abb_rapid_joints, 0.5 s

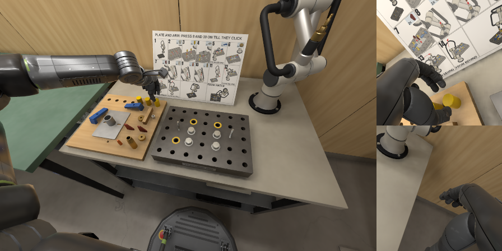R joints 65 114 -33 130 95 -70 37, 348 -422 241, 0 0 -100, 99 -17 0, 96, tips 15 -12 123, 21 106 124, 4 106 125, -13 107 122, -28 104 102. L joints 120 52 -120 101 65 -55 67, 591 278 85, 0 0 -100, -99 -13 0, 33, tips 15 -23 124, 24 -71 126, 6 -71 125, -10 -40 66, -21 -39 60. Torso joints 182. Base. Head 12 44. Camera 153 16 495, 58 15 -80, 20 -98 -3
T_ROB_R: MoveAbsJ [64.9,113.8,-32.7,129.7,94.9,-69.5,37.0], vmax, fine, tool0;
T_ROB_R: g_MoveTo 96.0;
T_ROB_R: Set_thumb [15.0,-12.0,123.1];
T_ROB_R: Set_index [21.1,105.6,124.2];
T_ROB_R: Set_middle [4.0,106.3,125.3];
T_ROB_R: Set_ring [-12.5,106.7,121.6];
T_ROB_R: Set_little [-28.1,104.4,102.2];
T_ROB_L: MoveAbsJ [119.7,51.8,-120.0,100.9,64.9,-55.2,67.2], vmax, fine, tool0;
T_ROB_L: g_MoveTo 33.5;
T_ROB_L: Set_thumb [14.9,-22.6,123.8];
T_ROB_L: Set_index [23.8,-71.0,125.8];
T_ROB_L: Set_middle [6.5,-71.2,125.4];
T_ROB_L: Set_ring [-9.9,-40.1,66.4];
T_ROB_L: Set_little [-21.5,-38.8,59.5];
Set_torso [181.9];
Set_base [0.0,0.0,0.0];
Set_head [12.0,44.0];

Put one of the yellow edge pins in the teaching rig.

T_ROB_R: MoveAbsJ [64.9,113.8,-32.4,129.6,95.1,-69.7,36.9], vmax, fine, tool0;
T_ROB_R: Set_thumb [14.9,-12.0,123.1];
T_ROB_L: MoveAbsJ [118.4,51.4,-122.2,100.8,62.5,-52.4,69.8], vmax, fine, tool0;
T_ROB_L: g_MoveTo 32.9;
T_ROB_L: Set_thumb [15.0,-22.6,123.9];
T_ROB_L: Set_index [23.8,-70.9,125.8];
T_ROB_L: Set_ring [-10.0,-39.9,66.0];
T_ROB_L: Set_little [-21.3,-38.8,59.5];
Set_torso [180.8];
